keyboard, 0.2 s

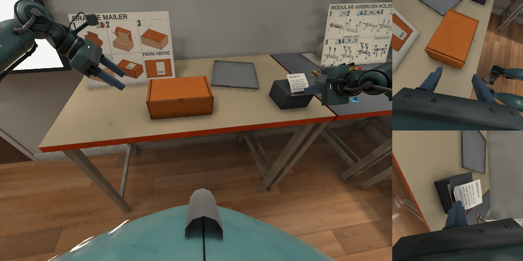R 406 328 504, -13 64 76, -11 -77 63, 0. L -237 260 464, 59 78 18, 29 0 -96, 71. Base. Head 2 47. Camera 429, 0 73 68, 100 0 0

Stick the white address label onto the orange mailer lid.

-
